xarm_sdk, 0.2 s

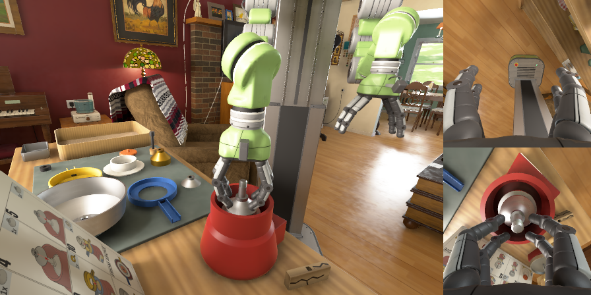R 633 -214 149, 0 0 -100, 2 100 0, 39, tips 18 -27 146, 18 28 146, -18 23 147, -18 -21 147. L 369 123 244, 0 0 -100, 0 -100 0, 126, tips 18 74 147, 18 -74 147, -18 -74 147, -18 74 147. Base. Camera 1024 -211 395, -93 -11 -34, -13 99 4
right.set_servo_cartesian([633.0, -213.9, 149.2, 179.9, -0.3, 178.8])
right.set_gripper_position(262)
right.move_thumb(18.3, -27.3, 146.2)
right.move_index(18.4, 27.5, 146.3)
right.move_middle(-18.4, 22.5, 146.6)
right.move_ring(-18.4, -21.5, 146.7)
left.set_servo_cartesian([368.8, 123.1, 244.5, 180.0, 0.1, 0.0])
left.set_gripper_position(850)
left.move_thumb(18.4, 74.0, 146.6)
left.move_index(18.4, -74.1, 146.5)
left.move_middle(-18.4, -74.1, 146.5)
left.move_ring(-18.4, 74.1, 146.5)
base.move(0.0, 0.0, 0.0)

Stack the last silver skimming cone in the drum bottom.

right.set_servo_cartesian([632.9, -214.0, 183.2, 179.9, -0.3, 178.7])
right.set_gripper_position(235)
right.move_thumb(18.3, -26.2, 145.8)
right.move_index(18.4, 25.3, 146.3)
right.move_middle(-18.4, 25.3, 146.7)
right.move_ring(-18.4, -25.0, 147.0)
left.set_servo_cartesian([368.5, 123.0, 244.6, 179.9, 0.1, 0.0])
base.move(0.0, 0.1, 0.0)
